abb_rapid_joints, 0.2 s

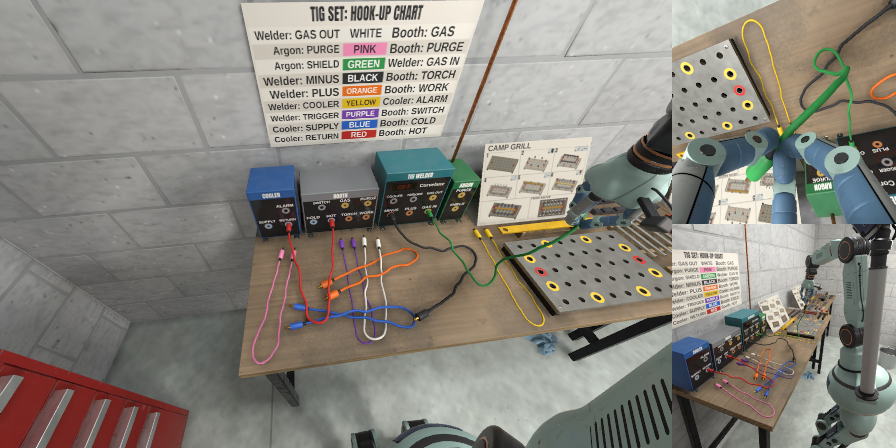R joints 47 0 100 8 64 -89, 322 -317 347, 16 -12 -98, 76 65 4, 0, tips 0 -13 147, 3 3 146, -6 4 142. Torso joints 283. Base. Head -8 46. Camera 52 199 685, 69 -10 -72, -14 -99 0
MoveAbsJ [47.4,0.5,99.5,7.9,63.7,-89.5], vmax, fine, tool0;
g_MoveTo 0.1;
Set_thumb [0.0,-13.2,146.6];
Set_index [2.6,2.9,146.0];
Set_middle [-6.0,3.9,141.7];
Set_torso [282.8];
Set_base [0.0,0.0,0.0];
Set_head [-7.9,46.0];

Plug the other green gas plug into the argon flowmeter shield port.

MoveAbsJ [48.5,3.6,95.7,11.4,64.6,-108.2], vmax, fine, tool0;
g_MoveTo 25.4;
Set_thumb [0.0,12.8,129.7];
Set_index [-27.5,-15.9,117.5];
Set_middle [15.4,-9.4,123.8];
Set_base [-0.1,0.0,0.0];
